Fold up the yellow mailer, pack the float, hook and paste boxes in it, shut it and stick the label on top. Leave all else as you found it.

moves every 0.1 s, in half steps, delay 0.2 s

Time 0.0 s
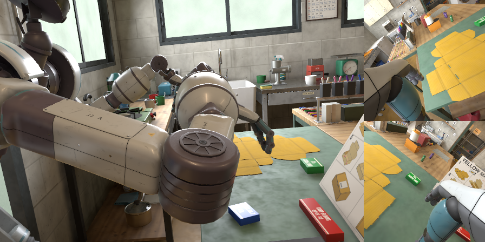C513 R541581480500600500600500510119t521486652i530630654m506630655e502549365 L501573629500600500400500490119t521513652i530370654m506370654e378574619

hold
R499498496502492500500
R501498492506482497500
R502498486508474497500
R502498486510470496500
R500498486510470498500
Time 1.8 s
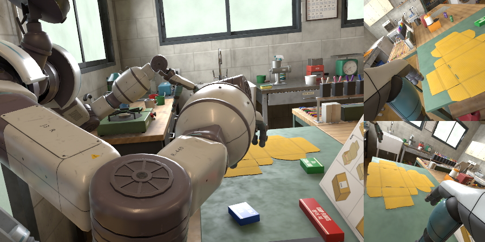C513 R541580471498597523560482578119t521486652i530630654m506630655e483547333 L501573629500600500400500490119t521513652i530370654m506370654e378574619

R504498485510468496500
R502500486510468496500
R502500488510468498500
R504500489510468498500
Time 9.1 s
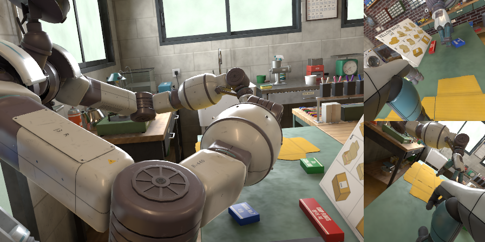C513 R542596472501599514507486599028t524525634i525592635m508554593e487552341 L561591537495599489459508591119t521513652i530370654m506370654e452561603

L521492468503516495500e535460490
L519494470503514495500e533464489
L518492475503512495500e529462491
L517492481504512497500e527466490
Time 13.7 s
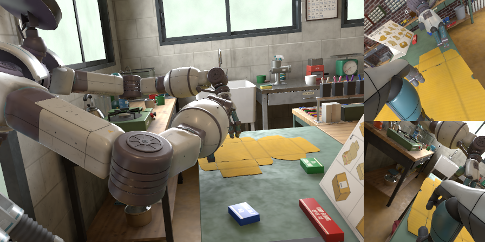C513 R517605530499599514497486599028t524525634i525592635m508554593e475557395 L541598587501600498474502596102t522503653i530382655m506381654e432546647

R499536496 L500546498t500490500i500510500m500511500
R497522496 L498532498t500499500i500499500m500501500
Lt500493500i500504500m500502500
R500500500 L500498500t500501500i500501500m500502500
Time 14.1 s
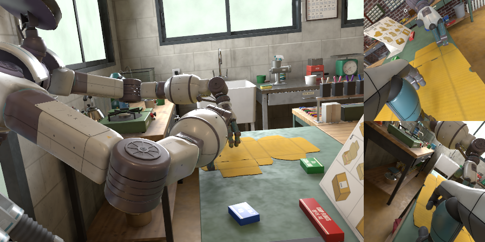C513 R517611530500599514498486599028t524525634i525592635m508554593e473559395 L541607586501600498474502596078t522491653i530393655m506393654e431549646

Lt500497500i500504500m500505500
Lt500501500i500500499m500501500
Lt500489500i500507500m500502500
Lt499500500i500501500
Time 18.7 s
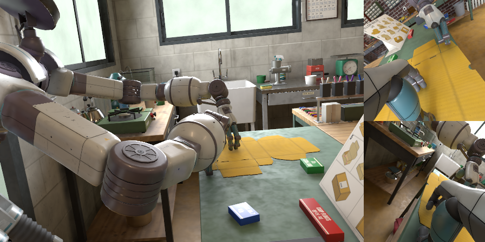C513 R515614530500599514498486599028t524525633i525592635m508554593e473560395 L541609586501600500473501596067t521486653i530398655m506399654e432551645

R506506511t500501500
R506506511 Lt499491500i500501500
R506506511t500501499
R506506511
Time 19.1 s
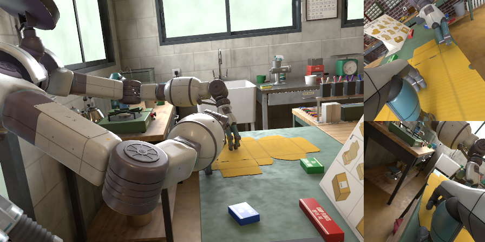C513 R515614532500599514498486599028t524525634i525592635m508554593e474561397 L541610586501600500473501596067t521486653i530398655m506399654e432551645

R508506511
R506506501
Lt500490500
hold
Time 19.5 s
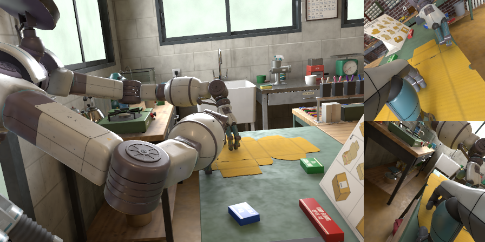C513 R515614533500599514498486599029t525524633i525592635m508554593e474561397 L541610586501600500473500596067t521486653i530399654m506399654e432551645

hold
Li500502500
Lt500490500
R509504505t499500500
R515504508 Lt500489500
R515500508t499500501 Lm499500500
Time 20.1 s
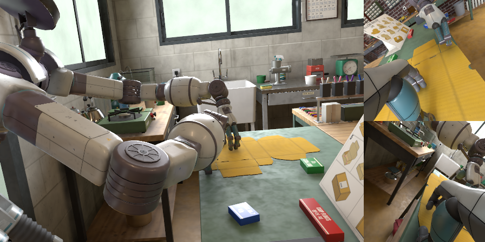C513 R514614532500599514498486599028t524525633i525592635m508554593e474561397 L541610586501600500473500596067t521486653i530398654m506399654e432551645

R511494508
R508486509t499501500 Li500502501
R506480509
R506478511t500502498 Lt499488501
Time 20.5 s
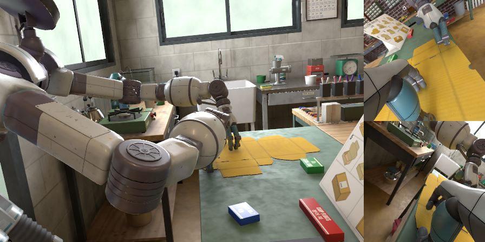C513 R516613533501599514498486599029t524523635i525592635m508554593e474561398 L541610586501600500473500596067t521486653i530398654m505399654e432551645

R507478515 Lm501500500
R505478519
R504478524t499502498 Lt500488499
R504480526t499502499 Li500502500
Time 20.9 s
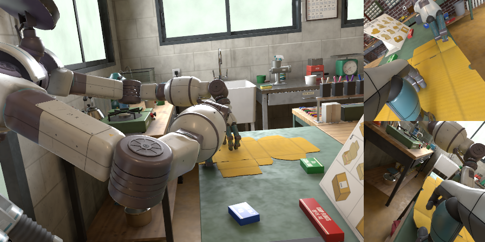C513 R516606535501599514498486599029t524524634i525592635m508554593e476558399 L541609586501600500473500596066t521486654i530399655m506399654e432550645

R505484528t499502499
R505488530 Li500503500
R506492534t500501500e516490524
R506494534
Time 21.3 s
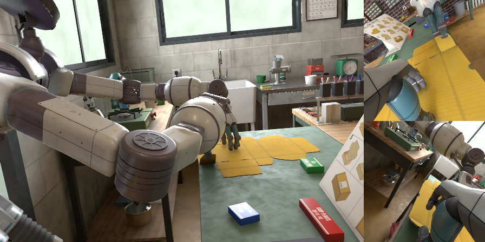C513 R516601539501599514498486599027t523525632i525592635m508554593e478557402 L541609586501600500473500596066t521485654i530398655m506399654e432550645

R506498536
R506502536t501500501 Li500504500
R506504536t501499502 Lt500489499
R506508534
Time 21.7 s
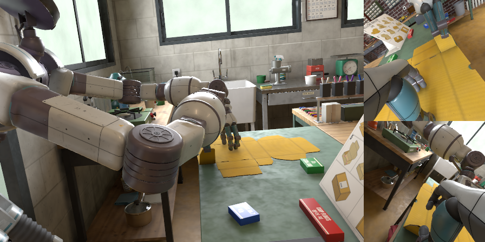C513 R516598546500599514498486599026t523526632i525592635m508554593e481555407 L541609586501600500473500596067t521485654i530398655m506399654e432550645

R506512534
R506516536t501498501 Lt500488499
R506520536 Li500504500
R506526534t501497502
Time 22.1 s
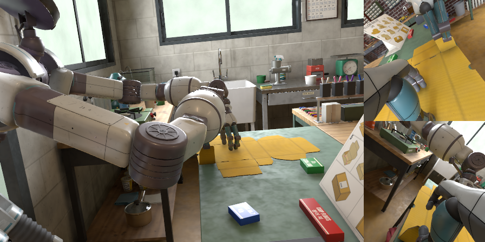C513 R515597553500599514498486599026t524526633i525592635m508554593e484556413 L541610586501600500473500596067t521486653i530398654m506399654e432551645

R506532534t500497502 Li500505500
R506540534
R506542534e504512526
R507546527 Lt500487500i500505501
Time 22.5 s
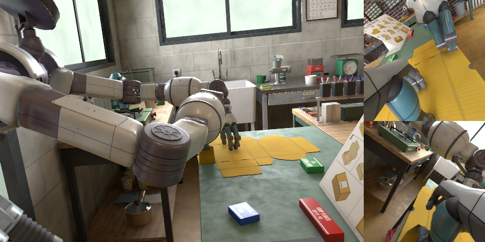C513 R515601559500599514498486599029t524524634i525592635m508554593e485558419 L541610586501600500473500596067t521486653i530398654m506399654e432551645

R507548519
R506540513
R507524507t500500499 Li500506500
R507498491t500502499i500497500
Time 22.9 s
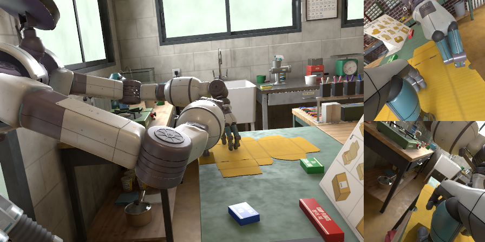C513 R515610564500599514498486599029t524524634i525592635m508554593e485562425 L541609586501600499473501596067t521486653i530398655m506399654e432551645

R506464464500500498500t500505499i501495500
R504450451497500492500t500507500i501493500
R501466457495502483500t500509500i501491500
R497492468493502473500t500510500i500495500 Lt500486500
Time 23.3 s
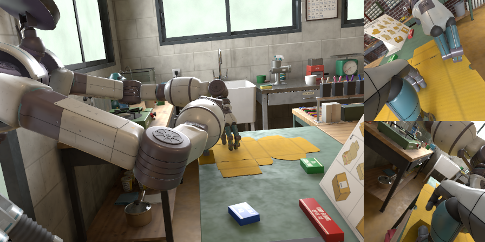C513 R515604558504599514498487599022t524528633i525587635m508554593e485559418 L541609586501600499473501596067t521486653i530399655m506399654e432551645

R496504476493502469500i500495500
R496506478492502467500t500498499i500497499m500500499e493486469
R496508476492502465500t501502497i502491496m500500496
R496508476494502464500t501510495i502486494 Lt500486499
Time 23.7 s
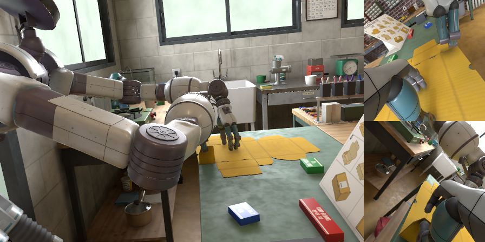C513 R514602552526596509497492600010t524536633i526580635m508554593e483556411 L541609586501600500473500596067t521486653i530399655m506399654e432551645

R496512476494502464500t501513495i502486494m500500496
R496512478492502465500t499497503i498507504m500500503
R496510478492504465500t499494504i498512506m500500503 Li500506499
R499510482493504473500t499493504i498511505
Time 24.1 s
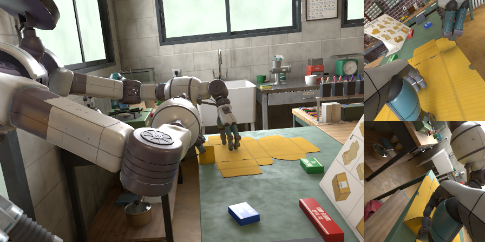C513 R513602546551586504497497600000t525544630i528568631m508554589e480558406 L541609586501600500473500596067t521486653i530399655m506399654e432551645

R503506491498502486500t500498501m500500502 Lt500486499
R506506501499500496500i500501500
Rm500500501
Lt500485499i500507500
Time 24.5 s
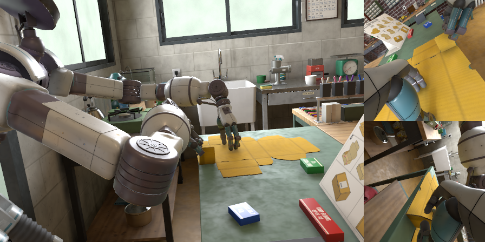C513 R513602543562579501498499600009t524538633i526579636m508554593e478561404 L541610586501600500473500596067t521486653i530398654m506399654e432550645

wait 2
R509508505 Li500507501m499499501
R511510506 Li500508501
R511510504
R509508503
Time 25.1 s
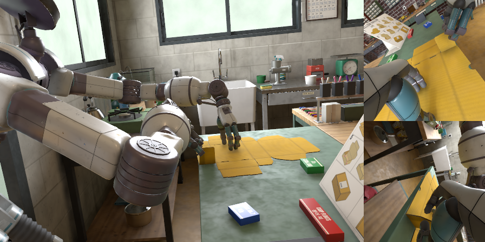C513 R513602543562579501498500600009t524538633i526579635m508554593e478561404 L541609586501600500473500596067t521486653i530398655m506399655e432551645

Lm500499500
hold
Ri500499500
Rt500504500i500496500
Rt500505500i500495500 Li500508499m501500500
Ri501495500
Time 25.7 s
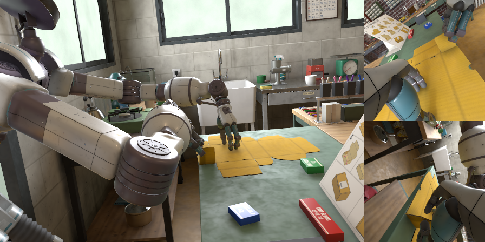C513 R513603544562579501498500600008t524538633i526579635m508554593e478561404 L541609586501600499473501596067t521486653i530398655m505398655e432551645

Rt500503500i501495500
Rt500502500i501495500
Rt500503500i500495500 Lt500484499i499508500
Rt500503500i500495500
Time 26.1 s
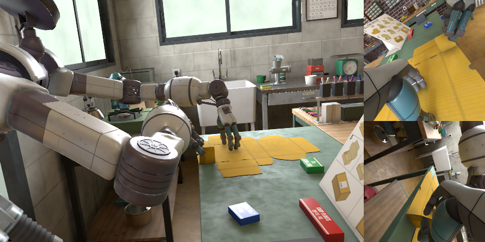C513 R513603543562579501498500600000t524543633i527572636m508554593e478561404 L541610586501600500473500596067t521486653i530399654m506399655e432551645

Rt500504500i500495500
Rt500504500 Lt500484499
Rt500502498i500497498m500500499
Rt501507496i502493495m500500496
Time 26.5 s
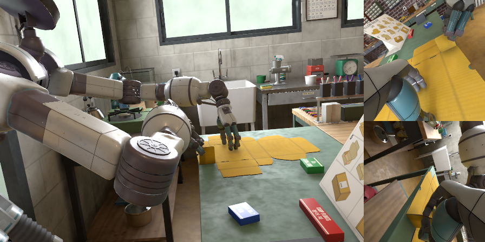C513 R513603544562579501498500600000t524546634i527567636m508554593e478561404 L541609586501600500473500596067t521486653i530399655m506398655e432551645

Rt502512493i503488492
Rm500500496
Rt501512494i502487493m500500496
Rt502512494m500500496
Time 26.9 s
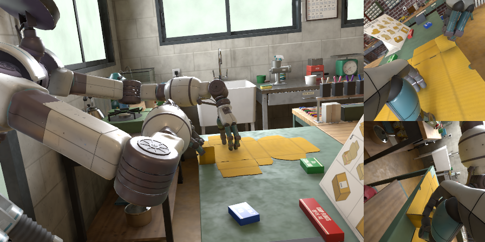C513 R514603544562579501498500600000t524547633i528566635m508554589e478561404 L541609586501600500473500596067t521486653i530399655m506398655e432551645

Rm500500496
Rm500500496 Lt500483499
R514502502498500502500 Lm499500500
R527494502499500506500m500500496
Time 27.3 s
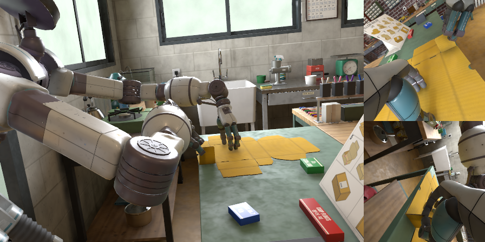C513 R514603544562579502498499600000t525548633i530565636m508554584e478561404 L541609586501600500473500596067t521486653i530399655m506398655e432551645

R537490502499500516500
R537494502498500527500
R538496500498500535500m500501499e522454509 Li501509500
R538498500498500537500e522458511 Lt500484499
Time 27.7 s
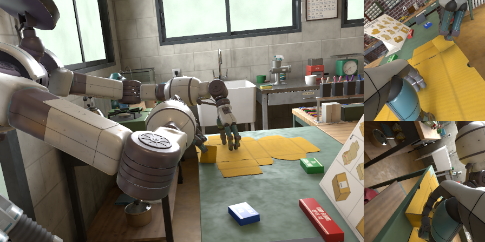C513 R517600544553585501498500600000t525548633i530565635m508554580e480556405 L541609586501600500473500596067t521485653i529398655m505398655e432551645

R541500501498500537500e519468515 Lm501501500
R539502502498500539500e517478519
R541506501498500539500e513486520 Lt500486499
R539510502498500539500e512494526 Li501509499
